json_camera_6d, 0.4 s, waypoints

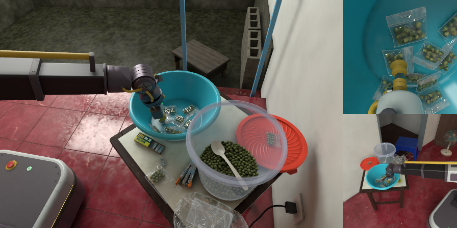R -28 16 764, 27 58 77, 96 -24 -15, 0. Camera 615, -8 -64 -76
{"arm": {"position": [-0.028, 0.016, 0.764], "rotation": [-0.100, -0.775, 0.624, 0.959, -0.243, -0.148], "gripper": 0.000}}

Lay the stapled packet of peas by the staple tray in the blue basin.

{"arm": {"position": [-0.028, 0.019, 0.768], "rotation": [-0.102, -0.774, 0.625, 0.958, -0.246, -0.149], "gripper": 0.040}}
